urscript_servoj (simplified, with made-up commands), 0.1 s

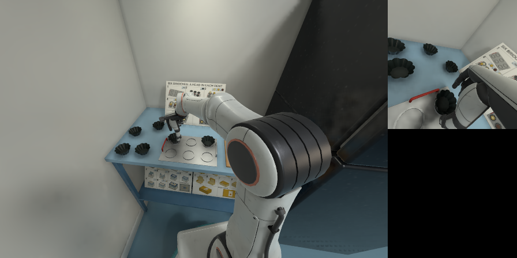R joints -11 5 107 3 38 -28, 632 156 925, -1 1 -100, 93 36 -1, 59, tips 21 11 177, 21 121 178, 9 62 106, -14 57 94, -30 56 84. Torso joints 363. Base. Head -10 39. Camera 26 142 1441, 76 -14 -63, -17 -98 0
servoj([-0.1865, 0.0838, 1.8675, 0.0450, 0.6594, -0.4894])
rq_move(144)
set_thumb([0.021, 0.011, 0.177])
set_index([0.021, 0.121, 0.178])
set_middle([0.009, 0.062, 0.106])
set_ring([-0.014, 0.057, 0.094])
set_little([-0.030, 0.056, 0.084])
set_torso([0.363])
set_base([0.000, 0.000, 0.0000])
set_head([-0.1749, 0.6815])

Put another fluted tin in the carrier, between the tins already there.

servoj([-0.2038, 0.1133, 1.7370, -0.0375, 0.7795, -0.4694])
rq_move(136)
set_thumb([0.021, 0.008, 0.177])
set_index([0.021, 0.124, 0.179])
set_middle([0.009, 0.062, 0.105])
